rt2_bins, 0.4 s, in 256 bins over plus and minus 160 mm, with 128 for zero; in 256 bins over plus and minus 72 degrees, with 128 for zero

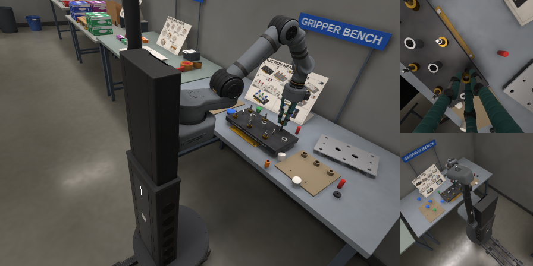R 594 -116 110, 0 1 -100, 100 9 0, 24. Base. Camera -408 -629 748, 53 61 -59, 79 -60 8

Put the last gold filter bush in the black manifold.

0 128 128 126 128 128 128 219 128 128 128
